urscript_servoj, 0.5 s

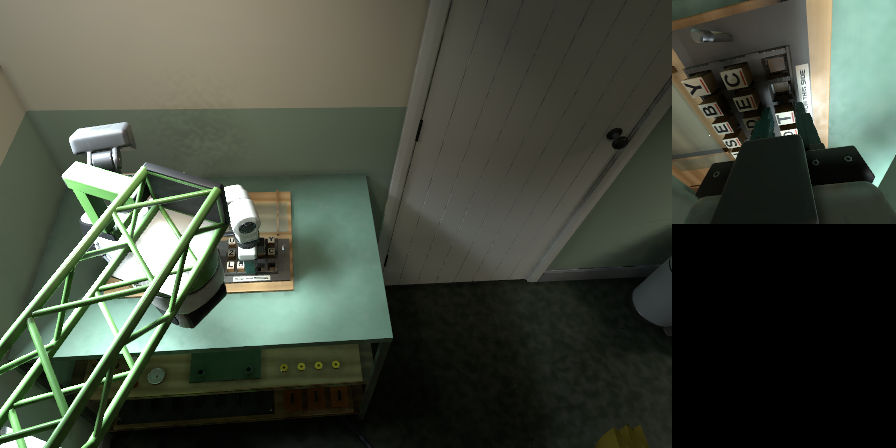R joints -72 72 108 119 -65 -84 17, 650 51 48, 0 0 -100, -93 -38 0, 33. Torso joints 499. Base. Camera -30 -364 1266, 59 14 -79, 31 -95 6
servoj([-1.2650, 1.2528, 1.8875, 2.0790, -1.1387, -1.4698, 0.2927])
rq_move(166)
set_torso([0.499])
set_base([0.000, 0.000, 0.0000])

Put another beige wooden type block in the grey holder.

servoj([-1.2657, 1.2679, 1.8637, 2.0977, -1.1621, -1.4861, 0.2870])
set_base([0.000, 0.000, 0.0002])
